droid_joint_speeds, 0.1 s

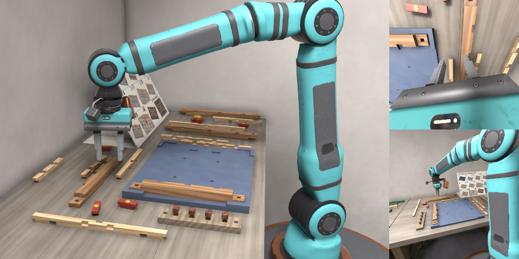R joints -19 5 102 0 73 102, 663 208 882, 0 0 -100, 99 12 0, 42. Camera 398 1089 1264, 5 -95 -32, -100 -7 4

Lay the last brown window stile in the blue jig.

[0.04, 0.08, 0.07, 0.00, -0.17, 0.22, 0.62]
